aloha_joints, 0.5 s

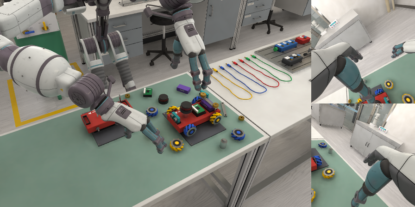R joints 110 53 -96 89 88 -30 11, 866 -214 156, 11 26 -96, 87 45 21, 119, tips 21 -14 152, 30 130 154, 6 130 155. L joints 133 25 -101 92 70 -72 72, 831 -27 337, 0 0 -100, -100 0 0, 119, tips 22 14 152, 30 -130 154, 6 -130 154. Torso joints 452. Base. Camera 1369 -455 780, -67 38 -64, 50 86 -1
[2.321, 0.434, -1.757, 1.609, 1.226, -1.263, 1.259, 1.00, 0.022, 0.014, 0.152, 0.030, -0.130, 0.154, 0.006, -0.130, 0.154, 1.927, 0.925, -1.669, 1.561, 1.543, -0.516, 0.193, 1.00, 0.021, -0.014, 0.152, 0.030, 0.130, 0.154, 0.006, 0.130, 0.155, 0.452, 0.000, 0.000, 0.000]

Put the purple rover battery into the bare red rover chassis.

[2.320, 0.434, -1.757, 1.609, 1.226, -1.262, 1.259, 1.00, 0.022, 0.014, 0.152, 0.030, -0.130, 0.154, 0.006, -0.130, 0.154, 2.102, 0.818, -1.854, 1.529, 1.747, -0.581, -0.020, 1.00, 0.021, -0.014, 0.152, 0.030, 0.130, 0.154, 0.006, 0.130, 0.155, 0.452, 0.000, 0.000, 0.000]
